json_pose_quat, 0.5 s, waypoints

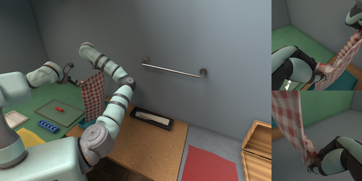R 614 -360 1162, 17 -82 -55, 71 49 -50, 0, tips 11 32 105, 17 40 105, 4 40 106. L 481 -199 1138, 2 -70 -72, -93 -28 24, 0, tips 13 -33 106, 20 -40 105, 4 -40 106. Base. Camera -260 -225 1559, 77 -33 -55, -37 -93 4
{"right": {"position": [0.614, -0.360, 1.162], "rotation": [0.255, 0.309, 0.825, -0.399], "gripper": 0.000, "thumb": [0.011, 0.032, 0.105], "index": [0.017, 0.040, 0.105], "middle": [0.004, 0.040, 0.106]}, "left": {"position": [0.481, -0.199, 1.138], "rotation": [0.306, 0.768, -0.518, 0.218], "gripper": 0.000, "thumb": [0.013, -0.033, 0.106], "index": [0.020, -0.040, 0.105], "middle": [0.004, -0.040, 0.106]}, "base": [0.000, 0.000, 0.000]}

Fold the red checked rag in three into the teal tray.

{"right": {"position": [0.593, -0.384, 1.110], "rotation": [0.234, 0.312, 0.831, -0.396], "thumb": [0.015, 0.053, 0.098], "index": [0.016, 0.029, 0.100], "middle": [0.004, 0.034, 0.102]}, "left": {"position": [0.455, -0.225, 1.088], "rotation": [0.312, 0.760, -0.528, 0.215], "thumb": [0.015, -0.055, 0.097], "index": [0.016, -0.029, 0.100], "middle": [0.004, -0.034, 0.103]}}
